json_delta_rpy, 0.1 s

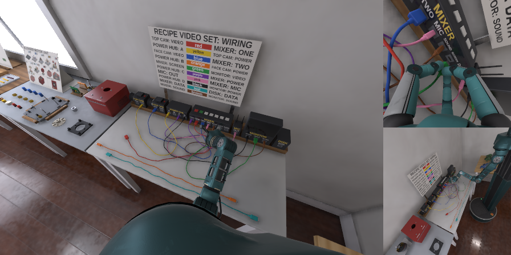R 550 -329 83, 68 -55 -49, -36 -83 43, 9, tips 0 -17 152, -3 -2 144, -16 9 152. Base. Head -18 50. Camera 104 -23 734, 61 -20 -76, -30 -95 0

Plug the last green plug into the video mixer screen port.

{"arm": {"position": {"x": -0.1, "y": -0.4, "z": -0.4}, "grip": 0.00}}
